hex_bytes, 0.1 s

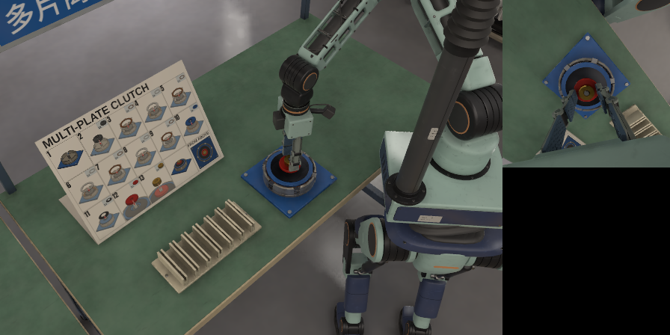R 106 1036 877, 0 100 0, 25 0 -97, 45. Base. Camera 1130, 0 78 63, 100 0 0

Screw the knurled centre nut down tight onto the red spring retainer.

8018027F67FD8017E6ACC800800800
